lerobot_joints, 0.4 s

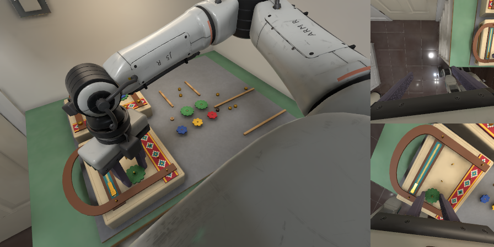R joints 101 30 -105 117 -85 78 -111, 369 -93 71, -1 -1 -100, 27 -96 1, 46. L joints 145 60 -126 113 118 -93 45, 380 300 247, 0 0 -100, 0 -100 0, 128. Torso joints 372. Base. Head -41 48. Camera 129 -52 489, 50 -44 -75, -66 -75 0
{"right_j1.pos": 100.7, "right_j2.pos": 30.2, "right_j3.pos": -104.7, "right_j4.pos": 116.5, "right_j5.pos": -85.3, "right_j6.pos": 78.3, "right_j7.pos": -111.2, "right_grip.pos": 36, "left_j1.pos": 144.7, "left_j2.pos": 59.6, "left_j3.pos": -125.7, "left_j4.pos": 112.7, "left_j5.pos": 118.2, "left_j6.pos": -93.3, "left_j7.pos": 45.4, "left_grip.pos": 100, "t1.pos": 371.8, "forward.pos": 0.0, "left.pos": 0.0, "turn_left.pos": 0.0, "pan.pos": -41.5, "tilt.pos": 48.2}

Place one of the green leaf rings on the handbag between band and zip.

{"right_j1.pos": 100.8, "right_j2.pos": 30.2, "right_j3.pos": -104.6, "right_j4.pos": 116.6, "right_j5.pos": -85.1, "right_j6.pos": 78.4, "right_j7.pos": -111.2, "right_grip.pos": 47, "left_j1.pos": 144.7, "left_j2.pos": 59.6, "left_j3.pos": -125.7, "left_j4.pos": 112.7, "left_j5.pos": 118.2, "left_j6.pos": -93.3, "left_j7.pos": 45.4, "left_grip.pos": 100, "t1.pos": 371.9, "forward.pos": -0.1, "left.pos": 0.0, "turn_left.pos": 0.0, "pan.pos": -41.4, "tilt.pos": 48.2}
